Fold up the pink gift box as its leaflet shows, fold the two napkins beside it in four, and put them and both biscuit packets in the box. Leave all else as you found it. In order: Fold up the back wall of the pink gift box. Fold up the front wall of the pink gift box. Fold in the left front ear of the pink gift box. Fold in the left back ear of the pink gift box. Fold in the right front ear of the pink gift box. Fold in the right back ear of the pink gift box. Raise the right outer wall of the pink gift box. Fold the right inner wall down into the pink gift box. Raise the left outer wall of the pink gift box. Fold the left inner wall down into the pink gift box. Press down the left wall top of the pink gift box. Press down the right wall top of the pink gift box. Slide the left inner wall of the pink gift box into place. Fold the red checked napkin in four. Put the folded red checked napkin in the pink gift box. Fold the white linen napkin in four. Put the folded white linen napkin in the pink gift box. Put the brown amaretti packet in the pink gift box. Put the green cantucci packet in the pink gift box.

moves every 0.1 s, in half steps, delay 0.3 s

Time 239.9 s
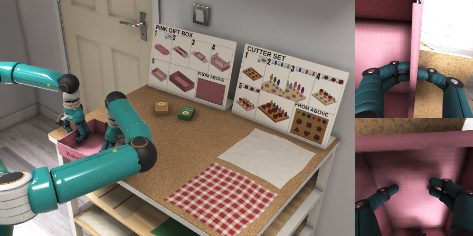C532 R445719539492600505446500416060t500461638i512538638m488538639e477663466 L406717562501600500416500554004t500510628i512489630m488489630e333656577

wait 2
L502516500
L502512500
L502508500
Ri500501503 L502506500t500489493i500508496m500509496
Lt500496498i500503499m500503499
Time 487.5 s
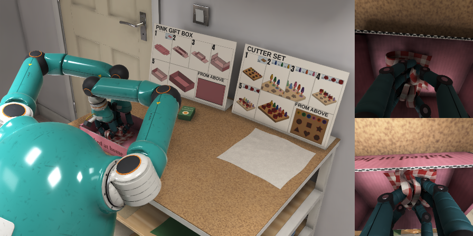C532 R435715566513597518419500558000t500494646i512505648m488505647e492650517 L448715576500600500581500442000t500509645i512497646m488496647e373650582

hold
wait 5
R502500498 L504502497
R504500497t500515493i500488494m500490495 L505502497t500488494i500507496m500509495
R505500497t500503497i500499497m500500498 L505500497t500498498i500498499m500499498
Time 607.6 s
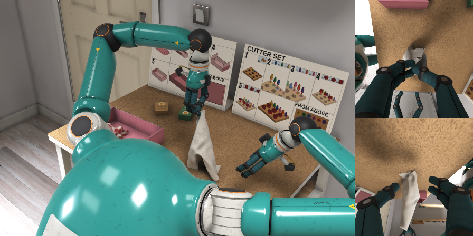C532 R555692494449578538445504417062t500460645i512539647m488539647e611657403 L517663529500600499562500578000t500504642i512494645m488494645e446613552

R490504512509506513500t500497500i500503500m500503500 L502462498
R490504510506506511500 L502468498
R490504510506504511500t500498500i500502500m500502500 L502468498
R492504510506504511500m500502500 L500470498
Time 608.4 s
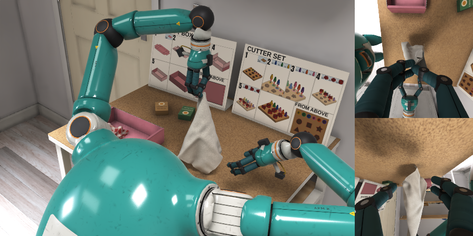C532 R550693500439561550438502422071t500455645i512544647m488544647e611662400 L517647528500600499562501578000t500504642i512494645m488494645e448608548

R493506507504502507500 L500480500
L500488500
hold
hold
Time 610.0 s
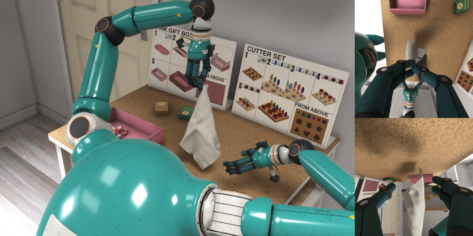C532 R548694502436554554435500424075t500453645i512546647m488546647e611666400 L517640528500600499562501578000t500504642i512494645m488494645e449606546

hold
hold
hold
hold
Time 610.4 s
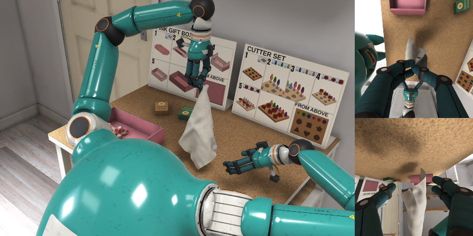C532 R548694502436554554435500424075t500453645i512546647m488546647e611666400 L517640528500600499562501578000t500504642i512494645m488494645e449606546

hold
hold
hold
hold
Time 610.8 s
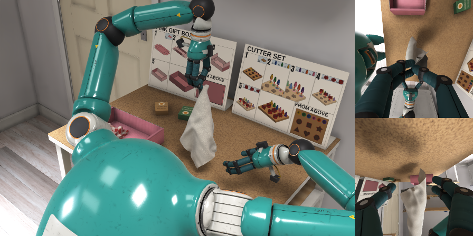C532 R548694502436554554435500424075t500453645i512546647m488546647e611666400 L517640528500600499562501578000t500504642i512494645m488494645e449606546

hold
hold
hold
hold
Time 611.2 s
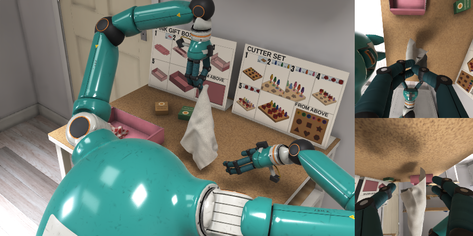C532 R548694502436554554435500424075t500453645i512546647m488546647e611666400 L517640528500600499562501578000t500504642i512494645m488494645e449606546

hold
hold
hold
hold
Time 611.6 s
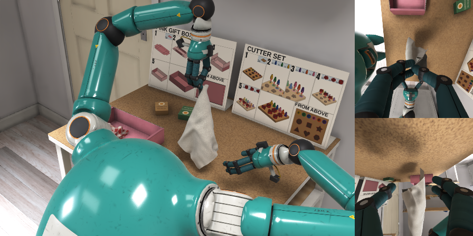C532 R548694502436554554435500424075t500453645i512546647m488546647e611666400 L517640528500600499562501578000t500504642i512494645m488494645e449606546

hold
hold
hold
hold
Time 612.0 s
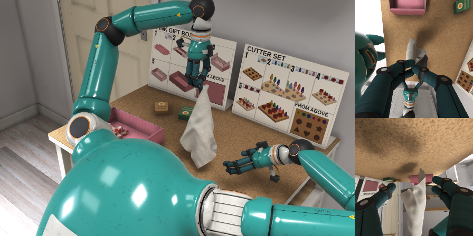C532 R548694502436554554435500424075t500453645i512546647m488546647e611666400 L517640528500600499562501578000t500504642i512494645m488494645e449606546

hold
hold
hold
hold
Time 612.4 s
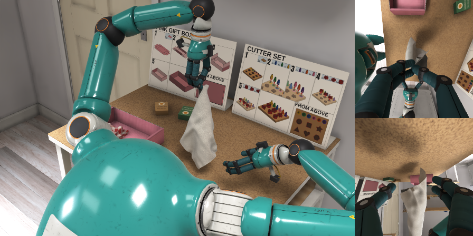C532 R548694502436554554435500424075t500453645i512546647m488546647e611666400 L517640528500600499562501578000t500504642i512494645m488494645e449606546

hold
hold
hold
hold
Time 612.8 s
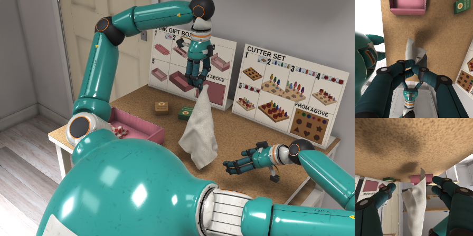C532 R548694502436554554435500424075t500453645i512546647m488546647e611666400 L517640528500600499562501578000t500504642i512494645m488494645e449606546

hold
hold
hold
hold
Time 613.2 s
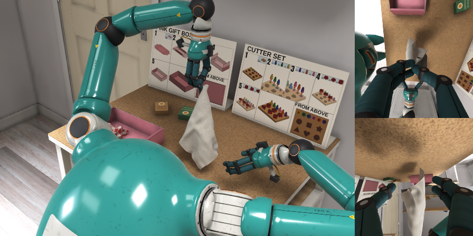C532 R548694502436554554435500424075t500453645i512546647m488546647e611666400 L517640528500600499562501578000t500504642i512494645m488494645e449606546

hold
hold
hold
hold
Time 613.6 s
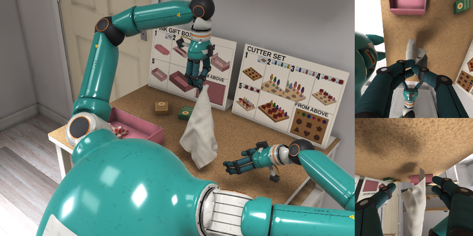C532 R548694502436554554435500424075t500453645i512546647m488546647e611666400 L517640528500600499562501578000t500504642i512494645m488494645e449606546

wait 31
R511498494500500498500t500501500i500499500m500499500
R524498487497500496500i500499500e496480482
R531498482495500495500t500505500i500496500m500496500 L507500495e505492493
R533496481495500493500t500503500i500497500m500497500 L514498489
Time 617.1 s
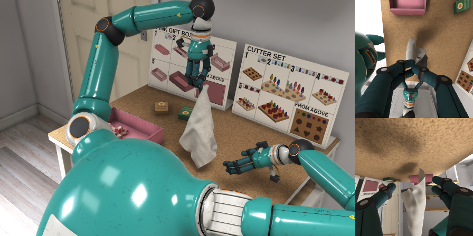C532 R548694502436554554435500424075t500453645i512546647m488546647e611666400 L517640528500600499562501578000t500504642i512494645m488494645e449606546

R537496480494500491500t500504500i500497500m500497500 L518496486502500500500
R541498480492500491500t500509499i500493499m500493499 L520498486
R545496479490500492500t500501500i500499500m500499500 L520498486
R547496480490500490500t500506500i500495500m500495500 L519498484
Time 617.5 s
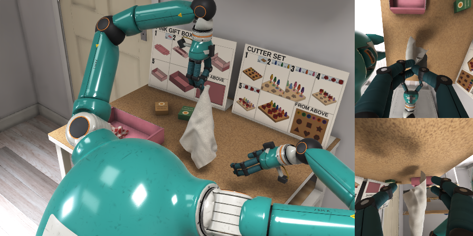C532 R554694499438558553435500424070t500456645i512543647m488543647e610661396 L519640527500600499562501578000t500504642i512494645m488494645e450605545

R546496483489500488500t500502500 L519498484
R544496485489500486500t500504500 L521500484
R541496490484500483500t500510498i500492499m500492499 L522500485
R537496493479500478500t500504500i500495500m500495500 L523500483
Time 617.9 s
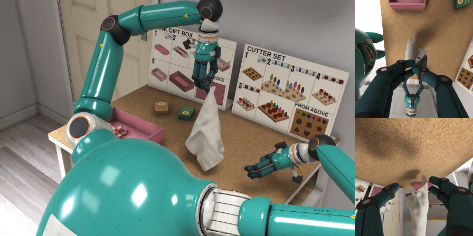C532 R563693494443566549435500424062t500461645i512539646m488540646e609657392 L523639524500600500562500578000t500504642i512494645m488494645e454604543

R536496499479500476500t500503500i500495500m500495500 L523500483
R535496501479500478500t500501500i500499500m500499500 L525500481
R531496504482500479500t500508499i500495499m500495499 L527500480
R530496506482500479500t500504501i500496501m500496501 L528500478
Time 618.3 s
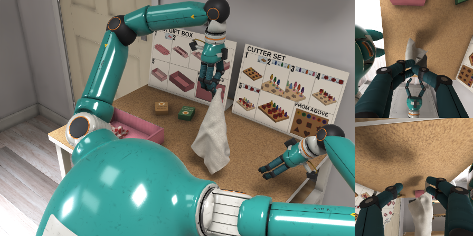C532 R573693492452578541435500424046t500469644i512532646m488533646e609655394 L528639520500600500562500578000t500504642i512494645m488494645e459603541

R524496507484500481500i500496501m500496501e507496546 L534500475
R518498511486500482500t500501501i500496501m500496501e506494542 L537502472
R516500509487500484500t500503500i500498500m500498500 L541504469
R514500509487500488500t500508498i500494498m500494498 L542504467
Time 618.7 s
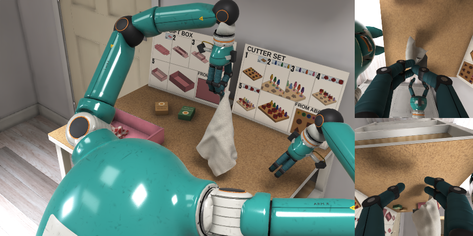C532 R581692492466590529435500424038t500474644i512529646m488529646e611656403 L534639516500600500562500578000t500504642i512494645m488494645e465603537

R510496510492500489500t500502499i500498499m500498499 L541504469
R508498509492500489500t500506499i500494499m500494499 L535508473
Rt500500501i500500501m500500501 L525512481
R500500502t500504500i500497500m500497500 L512514489
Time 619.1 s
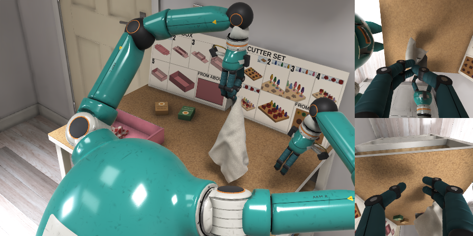C532 R585692494477595519435499424032t500476645i512525646m488525646e612656412 L542640509500600500562500578000t500504642i512494645m488494645e474603532

Rt500496501i500502501m500501501 L498524500
L485538509e480504522
L475548519
Rm500501500 L470552522
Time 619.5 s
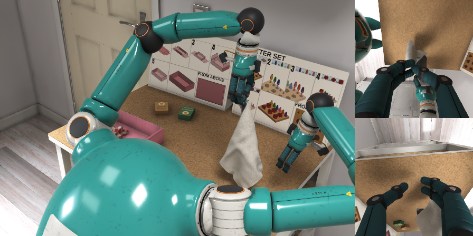C532 R586692495481597516435500424025t500480645i512522646m488522646e612655416 L548642505500600500562500578000t500504642i512494645m488494645e480604528

L470550522e476524544
L471546520e480532545
L471544520
L470542522
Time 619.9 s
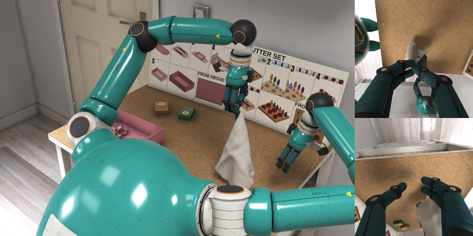C532 R586691495481597516435500424029t500476645i512523647m488522647e612656416 L543652508500600500562500578000t500504642i512494645m488494645e474606535

L468540523
L468540523
L468542525
L468540525
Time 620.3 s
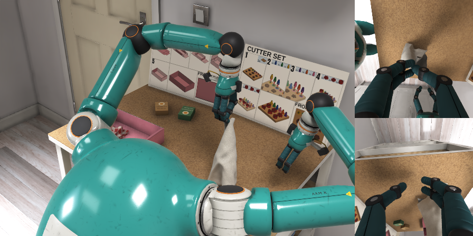C532 R586691495481597516435500424030t500476645i512523647m488523647e612656416 L537662513500600500562500578000t500504642i512494645m488494645e469611543

L467540521
L469540520
L470538522
L472538522
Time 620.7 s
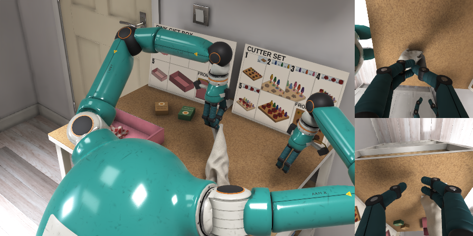C532 R586691495481597516435500424030t500476645i512523647m488523647e612656416 L530671518500600500562500578000t500504642i512494645m488494645e462615549

L471538520
L473536520
L473534520
L473534518
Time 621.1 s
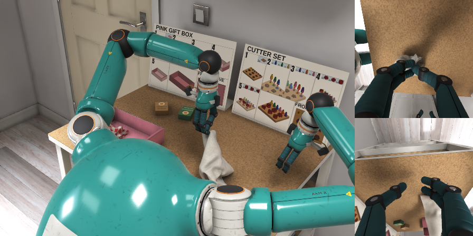C532 R586691495481597516435500424030t500476645i512523647m488523647e612656416 L524679523500600500562500578000t500504642i512494645m488494645e455619554

L475532517e473510509
L475532519
L477528517
L476528515
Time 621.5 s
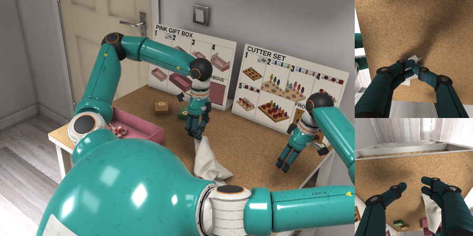C532 R586691495481597516435500424030t500476645i512523647m488523647e612656416 L518687527500600500562500578000t500504642i512494645m488494645e449623557

L479526516
L478524515
L480524514
L482524514
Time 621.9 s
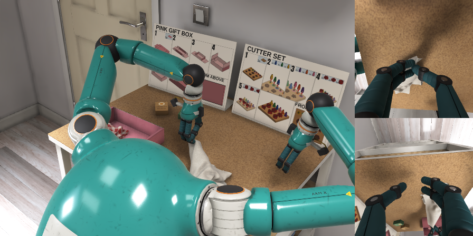C532 R586691495481597516435500424030t500476645i512523647m488523647e612656416 L513693531500600500562500578000t500504642i512494645m488494645e444626559

L482522514
L482520512
L484518511
L484518511
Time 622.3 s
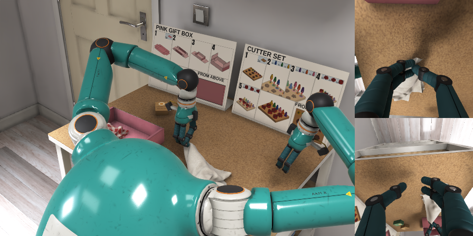C532 R586691495481597516435500424030t500476645i512523647m488523647e612656416 L508699534500600500562500578000t500504642i512494645m488494645e439629561

L484516511
L486516511
L488516511
L487516509
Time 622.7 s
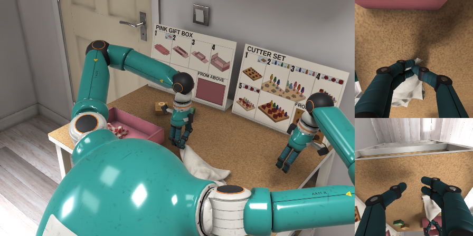C532 R586691495481597516435500424030t500476645i512523647m488523647e612656416 L505703536500600500562500578000t500504642i512494645m488494645e435631562

L485516509
L487514509
L493506505
L498502502
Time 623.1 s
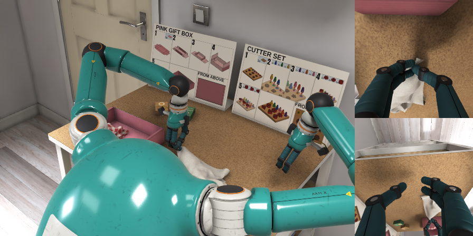C532 R586691495481597516435500424030t500476645i512523647m488523647e612656416 L502707539500600500562500578000t500504642i512494645m488494645e432633562

hold
hold
hold
R491504504500498498500
R481506508
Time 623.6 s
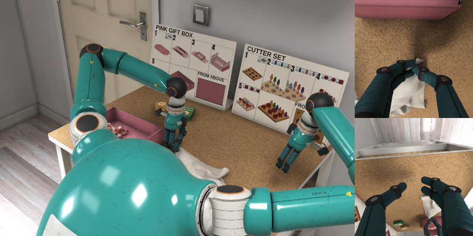C532 R586691495481597516435500424030t500476645i512523647m488523647e612656416 L500708540500600500562500578000t500504642i512494645m488494645e430634562

R476508511497498496500
R474508513
R470508514497498496500 L500500500498500500500
R464510515495498495500i500499500
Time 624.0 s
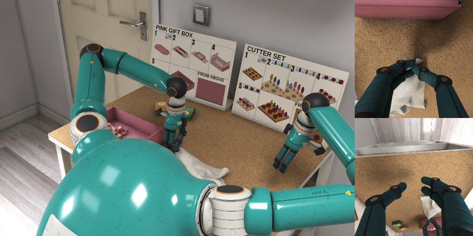C532 R583692496482597515435500424030t500476645i512523647m488523647e612656417 L500708540500600500562500578000t500504642i512494645m488494645e430634562

R461512518495498495500
R457512519497496495500
R453514520497496495500
R447514523495496495500t500501500i500499500m500499500e487500558
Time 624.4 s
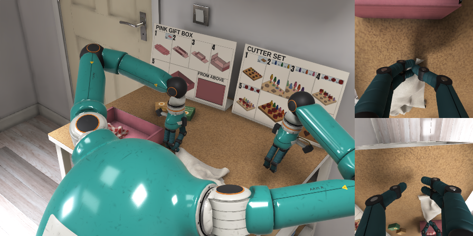C532 R576694499485598512437500423030t500476645i512523647m488523647e612657424 L500708540500600500562500578000t500504642i512494645m488494645e430635562

R446514525495496493500i500500499e484498562
R445516523495496493500i500501500e482502561 Le500494498
R445516523495496495500i500501500
R447514523495498495500
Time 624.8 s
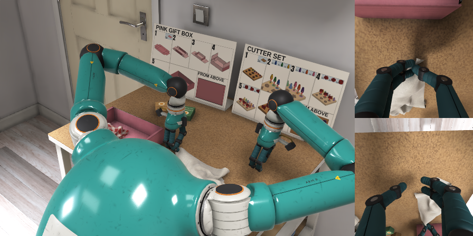C532 R566697504489599509439500421029t500477645i512522647m488523647e610658435 L500708540500600500562500578000t500504642i512494645m488494645e430635562

R451514522495498493500i500499500
R455514521497496495500
R459512518497496496500
R464510515497498495500
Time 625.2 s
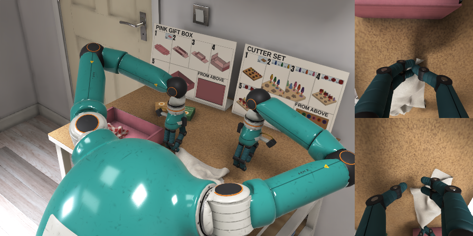C532 R554701509494600504441500419028t500477645i512522646m488522647e605659448 L500708540500600499562500578000t500504642i512494645m488494645e430634562

R468510513497498495500
R472508512497498496500
R474506511498498498500
R479506508
